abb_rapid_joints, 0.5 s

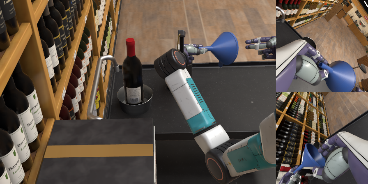R joints 63 22 -71 91 -137 30 -51, 599 156 212, 4 99 -12, 91 -9 -41, 40, tips 15 20 122, 24 75 123, 6 75 123, -9 31 79, -18 32 70. L joints 28 12 29 99 49 -81 54, 600 318 202, 45 -87 -22, -80 -50 32, 7, tips 15 -36 121, 23 -60 122, 6 -55 123, -8 -28 64, -17 -31 56. Torso joints 519. Camera -493 470 876, 79 5 -61, 3 -100 -5
T_ROB_R: MoveAbsJ [63.2,21.6,-70.7,90.9,-137.2,29.9,-51.4], vmax, fine, tool0;
T_ROB_R: g_MoveTo 39.9;
T_ROB_R: Set_thumb [14.9,20.1,122.1];
T_ROB_R: Set_index [24.0,74.6,122.9];
T_ROB_R: Set_middle [6.0,75.5,122.6];
T_ROB_R: Set_ring [-8.6,31.1,78.5];
T_ROB_R: Set_little [-18.1,32.3,70.3];
T_ROB_L: MoveAbsJ [27.8,12.3,29.4,98.8,49.5,-81.3,54.5], vmax, fine, tool0;
T_ROB_L: g_MoveTo 6.5;
T_ROB_L: Set_thumb [14.6,-36.0,121.3];
T_ROB_L: Set_index [23.3,-59.9,122.3];
T_ROB_L: Set_middle [5.7,-55.2,122.7];
T_ROB_L: Set_ring [-8.1,-28.5,63.7];
T_ROB_L: Set_little [-17.2,-31.2,56.2];
Set_torso [518.6];

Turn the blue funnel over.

T_ROB_R: MoveAbsJ [61.2,21.2,-69.2,90.6,-139.0,28.2,-50.0], vmax, fine, tool0;
T_ROB_R: Set_thumb [15.1,19.8,122.0];
T_ROB_R: Set_index [24.0,74.8,122.9];
T_ROB_R: Set_middle [6.4,75.3,122.8];
T_ROB_R: Set_ring [-8.7,30.7,78.3];
T_ROB_R: Set_little [-17.5,32.5,70.6];
T_ROB_L: MoveAbsJ [27.1,12.6,29.2,98.6,51.3,-79.1,56.0], vmax, fine, tool0;
T_ROB_L: g_MoveTo 0.0;
T_ROB_L: Set_thumb [14.6,-53.8,113.5];
T_ROB_L: Set_index [21.5,-49.7,119.2];
T_ROB_L: Set_middle [5.6,-45.7,117.8];
T_ROB_L: Set_ring [-8.6,-28.8,62.5];
T_ROB_L: Set_little [-16.6,-31.2,56.9];
